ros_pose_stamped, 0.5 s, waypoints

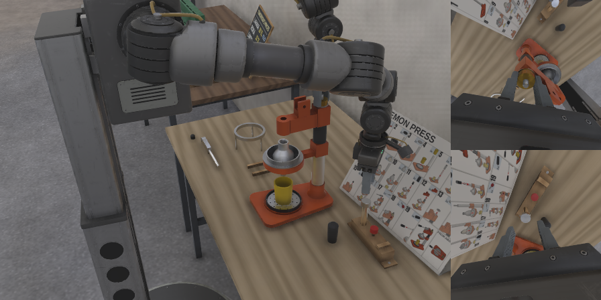R 580 -165 181, 0 -1 -100, -64 -77 0, 45. L 519 25 351, 0 0 -100, -82 -57 0, 31. Base. Camera 24 -1080 973, 16 82 -54, 97 -23 -6
right_pose: {position: {x: 0.5799, y: -0.1647, z: 0.1807}, orientation: {x: 0.940, y: -0.340, z: 0.002, w: 0.002}}
right_gripper: {position: 0.0451}
left_pose: {position: {x: 0.5187, y: 0.0255, z: 0.3511}, orientation: {x: -0.886, y: 0.463, z: 0.000, w: 0.002}}
left_gripper: {position: 0.0309}
base: {forward: 0.0000, left: 0.0000, turn_left: 0.000}

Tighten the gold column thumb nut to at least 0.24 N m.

right_pose: {position: {x: 0.5804, y: -0.1643, z: 0.1815}, orientation: {x: 0.941, y: -0.339, z: 0.000, w: 0.002}}
left_pose: {position: {x: 0.5185, y: 0.0258, z: 0.3511}, orientation: {x: -0.515, y: 0.857, z: 0.003, w: 0.000}}
left_gripper: {position: 0.0219}
base: {forward: 0.0002, left: 0.0000, turn_left: 0.000}
